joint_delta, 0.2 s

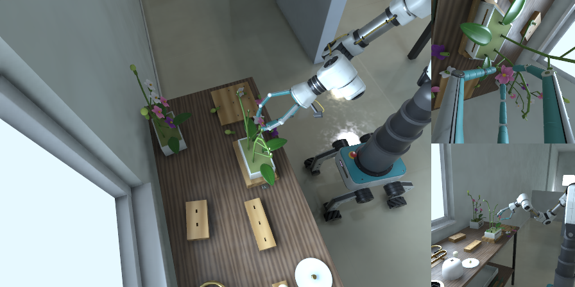R joints 35 14 -53 119 -2 -97 52, 632 -17 210, 75 3 -66, 66 3 75, 47, tips 0 -26 199, 29 16 200, -27 15 200. Torso joints 402. Base. Camera 812 496 1079, 1 -48 -88, -98 18 -10

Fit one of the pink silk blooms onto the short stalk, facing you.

R500501501498501504499485t500502499i497498499m502499500 B500500500
